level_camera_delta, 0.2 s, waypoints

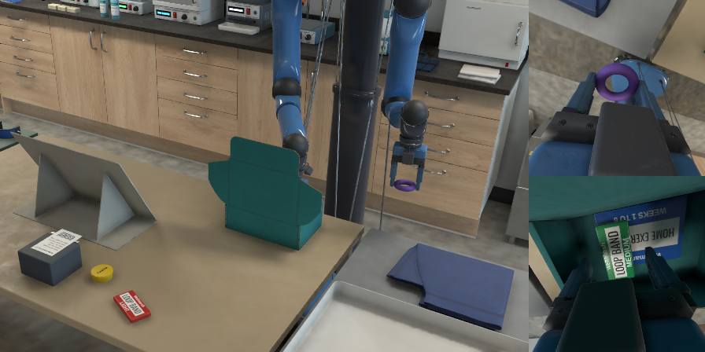R 96 950 1623, -8 98 -15, -88 0 47, 88. L 452 840 1646, 0 100 -6, -95 2 31, 66. Base. Camera 1007, 1 45 89, 100 -3 0

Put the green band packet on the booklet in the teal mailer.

R495455506501500500500 L500500500500500500490 B500500500
